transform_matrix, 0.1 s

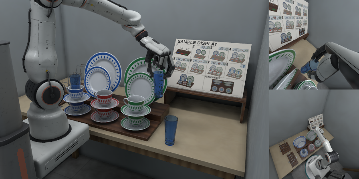R 504 -309 1028, -2 -3 -100, 13 -99 3, 50, tips 21 30 177, 33 100 178, 9 101 178, -14 61 80, -31 59 73. Base. Camera -562 -669 1367, 85 39 -35, 42 -91 1
matrix: 0.992 0.128 -0.016 0.504 0.128 -0.991 -0.034 -0.309 -0.020 0.031 -0.999 1.028; gripper: 0.050; thumb: 0.021 0.030 0.177; index: 0.033 0.100 0.178; middle: 0.009 0.101 0.178; ring: -0.014 0.061 0.080; little: -0.031 0.059 0.073
base: 0.000 0.000 0.000

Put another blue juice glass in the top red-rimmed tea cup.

matrix: 0.994 0.111 -0.022 0.485 0.111 -0.994 -0.006 -0.259 -0.023 0.004 -1.000 1.046; gripper: 0.035; thumb: 0.023 0.044 0.174; index: 0.033 0.093 0.177; middle: 0.009 0.093 0.176; ring: -0.014 0.062 0.079; little: -0.030 0.058 0.073
